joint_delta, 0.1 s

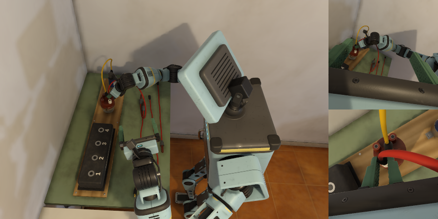R joints 65 45 -49 93 35 -82 52, 611 -359 181, 56 -20 -80, -32 -95 1, 16. L joints 71 45 -24 121 -71 53 0, 406 100 534, 21 -97 -7, -96 -22 20, 110. Torso joints 501. Base. Camera 359 615 1266, -5 -63 -77, -100 -2 9

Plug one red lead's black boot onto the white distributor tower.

R486502500507489513511484
